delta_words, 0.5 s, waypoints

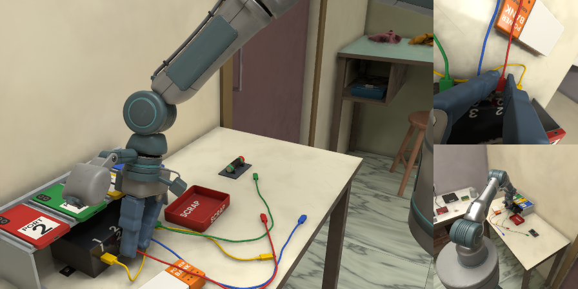R -161 487 621, -18 94 -29, -49 -34 -80, 14. Camera 526, 0 41 91, 100 1 0

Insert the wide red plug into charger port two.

R left 11 away 7 ccw 1 close 6
